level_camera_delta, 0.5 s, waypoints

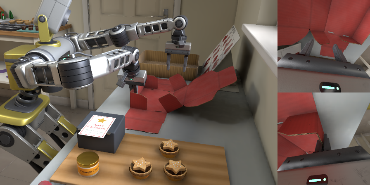R -8 440 989, 10 93 36, -97 1 26, 3. L 185 363 1122, 0 100 0, -97 0 26, 64. Base. Camera 480, 1 40 92, 100 -2 0

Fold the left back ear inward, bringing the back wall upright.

R500501501500500501501 L509517499498500492500
